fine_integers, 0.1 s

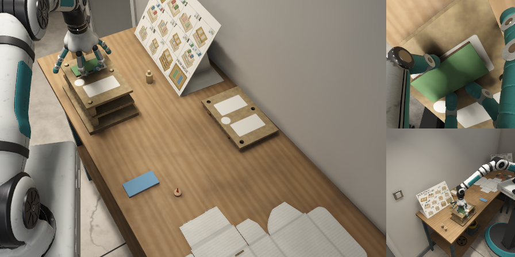R 165 674 133, 0 0 -100, 40 -91 0, 49, tips 0 -36 145, 93 -30 143, 17 25 145, -17 25 146, -97 -32 142. Base. Camera 306 -334 984, 15 62 -77, 98 -19 4
16520,67400,13341,30714,6471,2,4883,0,-3623,14539,9335,-3044,14314,1739,2508,14494,-1713,2523,14560,-9717,-3160,14153,0,0,0

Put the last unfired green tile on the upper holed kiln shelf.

16794,67511,13501,30825,6122,32,3176,0,-2797,14268,8914,-2867,14470,1538,1927,14294,-1437,1840,14325,-9534,-3107,14278,-9,12,-1
